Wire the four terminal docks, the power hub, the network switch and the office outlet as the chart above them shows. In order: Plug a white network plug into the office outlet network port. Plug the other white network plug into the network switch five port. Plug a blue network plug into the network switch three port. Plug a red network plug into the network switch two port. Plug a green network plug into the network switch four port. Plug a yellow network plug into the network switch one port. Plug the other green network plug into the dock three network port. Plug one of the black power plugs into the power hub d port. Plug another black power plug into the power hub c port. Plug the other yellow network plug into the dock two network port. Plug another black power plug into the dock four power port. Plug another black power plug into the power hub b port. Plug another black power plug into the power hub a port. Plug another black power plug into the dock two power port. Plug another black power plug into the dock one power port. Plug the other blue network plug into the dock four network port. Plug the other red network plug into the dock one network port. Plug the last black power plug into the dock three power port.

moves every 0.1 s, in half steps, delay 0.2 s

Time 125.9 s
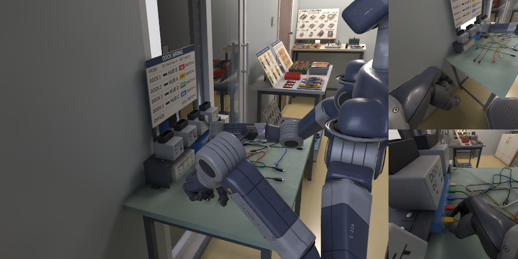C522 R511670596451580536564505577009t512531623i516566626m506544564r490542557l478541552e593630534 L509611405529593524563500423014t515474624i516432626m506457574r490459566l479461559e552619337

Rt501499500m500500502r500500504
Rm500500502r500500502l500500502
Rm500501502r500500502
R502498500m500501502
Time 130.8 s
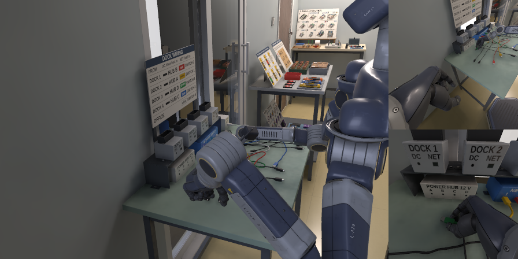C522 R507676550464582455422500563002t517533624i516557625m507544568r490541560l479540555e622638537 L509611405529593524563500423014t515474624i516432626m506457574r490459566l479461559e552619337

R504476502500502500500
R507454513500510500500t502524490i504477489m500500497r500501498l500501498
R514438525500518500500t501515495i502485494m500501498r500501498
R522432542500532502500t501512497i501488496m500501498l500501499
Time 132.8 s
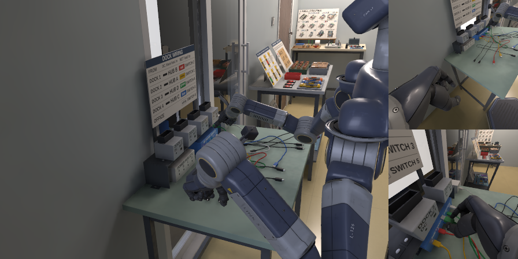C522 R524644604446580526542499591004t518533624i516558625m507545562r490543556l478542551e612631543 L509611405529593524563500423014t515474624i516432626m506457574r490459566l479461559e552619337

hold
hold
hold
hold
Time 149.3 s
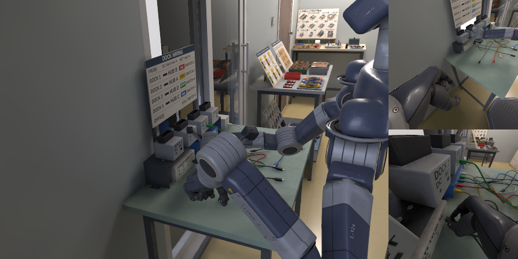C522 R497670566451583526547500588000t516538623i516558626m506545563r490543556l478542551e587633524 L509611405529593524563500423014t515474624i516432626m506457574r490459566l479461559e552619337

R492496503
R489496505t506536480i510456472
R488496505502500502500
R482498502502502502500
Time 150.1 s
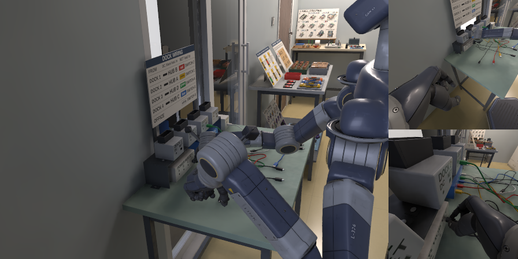C522 R496670567452583528549499587000t514539623i516559626m506545563r490543556l478542551e584631524 L509611405529593524563500423014t515474624i516432626m506457574r490459566l479461559e551619337

R486498503
Rt508534480
Rt508533481i510456474
R494498503t508531484i509458477
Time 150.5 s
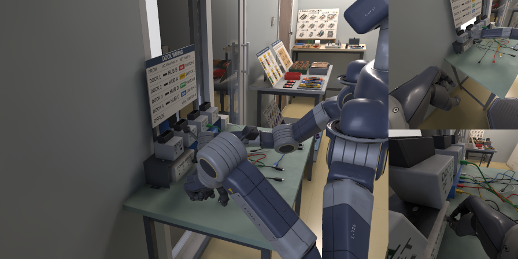C522 R495670567452583528550500587000t512541622i515561626m506545563r490543556l478542551e583630523 L509611404529593524563500423014t515474624i516432626m506457574r490459566l479461559e551619337

R500498502t508529485i509460478
R504500502t507528486i508461480
R508500503t506528486i507462481
Rt506527487i508464482
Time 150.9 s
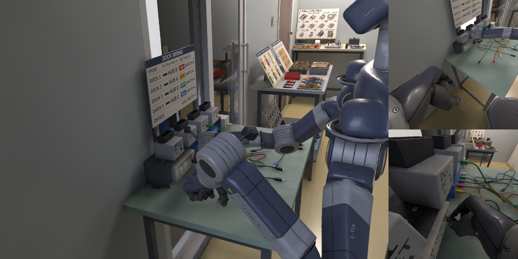C522 R495670567451583528549500587000t513540623i515560626m506545563r490543556l478542551e584631524 L509611405529593524563500423014t515474624i516432626m506457574r490459566l479461559e552619337

R504500500i507465482
Rt505528486i507466483
Rt504525488i506469485
Rt503517493i504477491l500500499
Rt502512496i503483494m500500499r500500499
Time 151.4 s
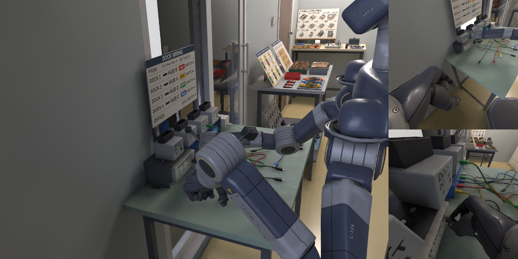C522 R496670567451583528549500587000t513539623i516559626m506545563r490543556l478542551e586632524 L509611405529593524563500423014t515474624i516432626m506457574r490459566l479461559e552619337

R504500500t502515495i502481493
Rt501518493i501478491
R504500500t501517494i502480493
Rt501514494i502484494m500500501
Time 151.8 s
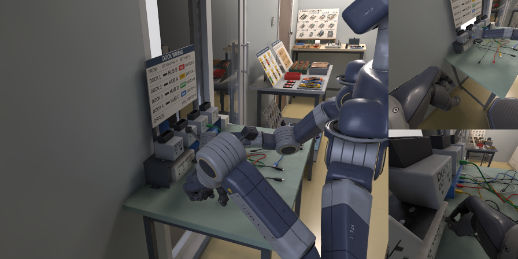C522 R496670567451583528549500587000t514538624i517559627m506545562r490543555l478542550e586632524 L509611405529593524563500423014t515474624i516432626m506457574r490459566l479461559e552619337

Rt502516494i503482494r500500501
Rt502519493i503479492l500500501
Rt501510497i501489497
Rt499500500i499500500m500500499r500500499l500500499
R504500500t500499500i501502500l500500499
Rt500497500i500503500
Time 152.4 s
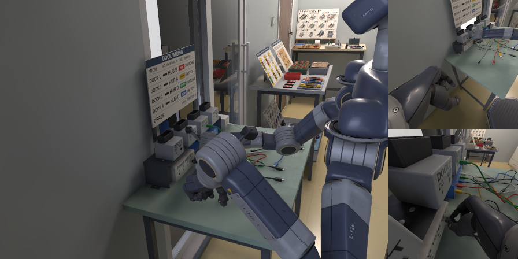C522 R496670567451583528549500587000t514537624i516559627m506545563r490543556l478542551e586632524 L509611405529593524563500423014t515474624i516432626m506457574r490459566l479461559e552619337

Rt500497500i500503500
Rt500492500i499508499m500500502r500499502l501499502
Rt501493500i499506499m500499504r500499504l501498505
Ri499503499m500499508r500498507l501497505
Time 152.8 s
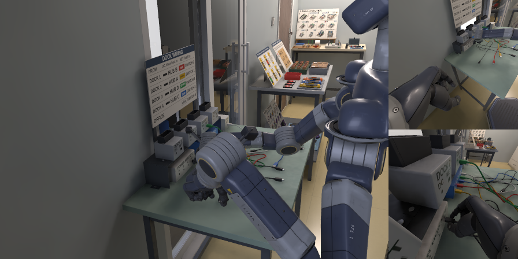C522 R496671567451583528549500587004t514534624i516562627m506545562r490543555l477542550e586632524 L509611405529593524563500423014t515474624i516432626m506457574r490459566l479461559e552619337

Rm500499505r500499504l501499505
hold
Rm500499504r500500502l500500502
Rl500500502
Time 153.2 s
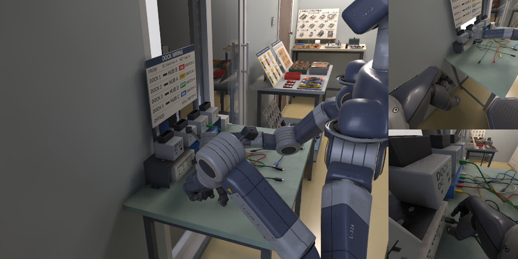C522 R496670567451583528549500587013t515527624i515567626m506543568r490541561l478539555e586632524 L509611405529593524563500423014t515474624i516432626m506457574r490459566l479461559e552619337

Rr500500502
R502498502m500500502r500500502l501500502
R504492498m500501502r500500502
R512484495r500500502
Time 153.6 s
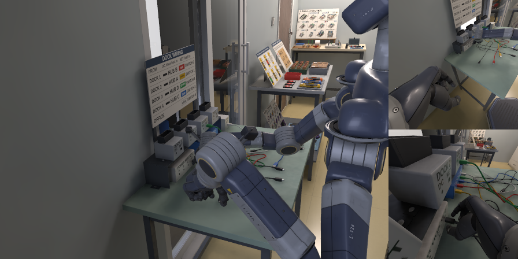C522 R496670567451583528549500587013t515527624i515567626m506542572r490541563l478539558e586632524 L509611405529593524563500423014t515474624i516432626m506457574r490459566l479461559e552619337

R523472492
R531462487r500499501e521508510
R551458487500496500500e543520514
R579458493500490500500e573538511
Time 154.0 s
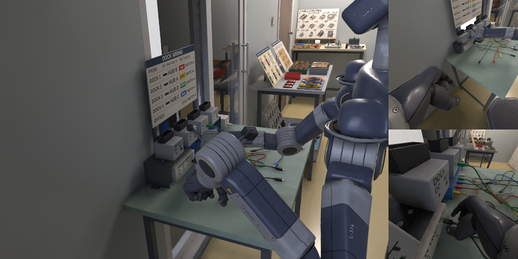C522 R498667566451583528549500587013t515527624i515567626m507543574r490541565l479539559e588634525 L509611405529593524563500423014t515474624i516432626m506457574r490459566l479461559e552619337

R602468509500480500500e602552503
R614484528500470500500e623556489
R617494541498464500500e629552468
R614498547498462502500e617544448
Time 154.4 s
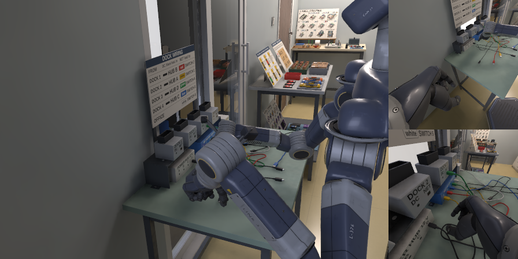C522 R514658565449583524541500591013t515527624i515567626m507543574r490540566l479539559e604641527 L509611405529593524563500423014t515474624i516432626m506457574r490459566l479461559e552619337

R610498552500460502500e598534439
R607498558502458500500e574522442
R607498562502458500500i500499500e556510461
R606502566500456502500e549500488
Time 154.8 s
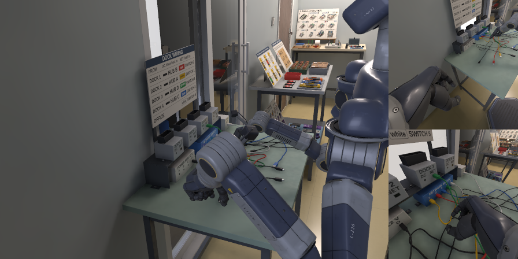C522 R539658574444582507514501599013t515527624i515567626m507543574r490540566l479539559e629651516 L509611405529593524563500423014t515474624i516432626m506457574r490459566l479461559e552619337

R602508572500456502500e549488518
R594512575502454500500
R574524565502460500500
R546542548500470502500
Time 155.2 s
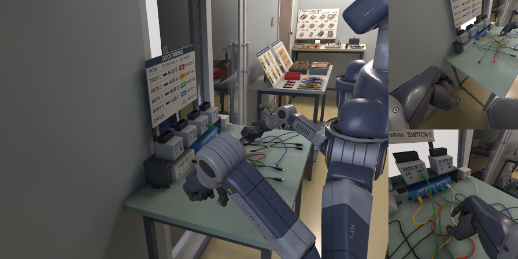C522 R561659588444582489481501598013t515527624i515567626m507543574r490540566l479539559e641651513 L509611405529593524563500423014t515474624i516432626m506457574r490459566l479461559e552619337

R520550526500482502500
R501540506500492500500
R496524496
hold
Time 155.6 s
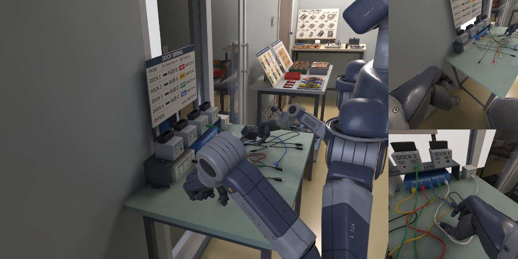C522 R573667598447582476459500591013t515527624i515566626m507543574r490540566l479539559e646647521 L509611405529593524563500423014t515474624i516432626m506457574r490459566l479461559e552619337

hold
hold
hold
hold
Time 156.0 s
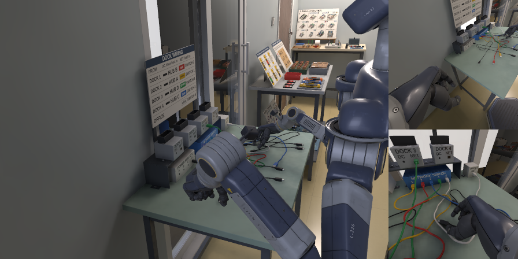C522 R572670598448582475458500591013t515527624i515566626m507543574r490540566l479539559e646647520 L509611405529593524563500423014t515474624i516432626m506457574r490459566l479461559e552619337

R498498498
R496498498
hold
hold
hold
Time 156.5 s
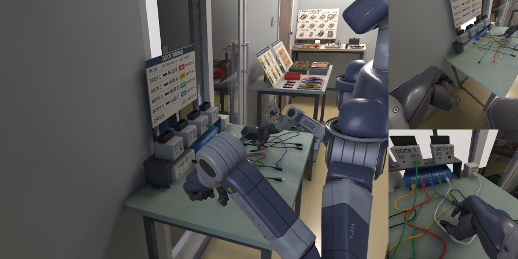C522 R571670598448582475458500591013t515527624i515566626m507543574r490540566l479539559e646647520 L509611405529593524563500423014t515474624i516432626m506457574r490459566l479461559e552619337

R494510495
R487522493502498500500t500503501i500494500
R483528490502496500500t500504501
R485524493t500505500i500493499
R490514495t500506500i501493500
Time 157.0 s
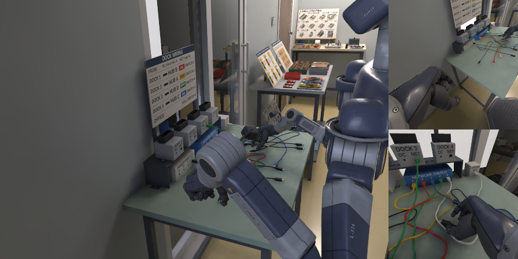C522 R570673597448582476457500590012t515528624i515565626m507543574r490540566l479539559e645648519 L509611405529593524563500423014t515474624i516432626m506457574r490459566l479461559e552619337

Rt500507499
Rt500501499i501495500
Rt500503499i501495499
Rt501514496i502488495m500500499r500500499l500500499
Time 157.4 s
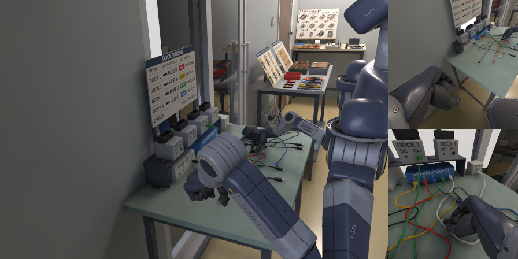C522 R568675596448582475456499590004t515531625i516557626m507543574r490540566l479539559e644648519 L510611404529593524563500423014t515474624i516432626m506457574r490459566l479461559e552619337

Rt502525492i504479490m500500497r500500497l500500497
Rt503532487i505473486
Rm500500497r500500497l501500497
Rm500500497r500500497l501501498
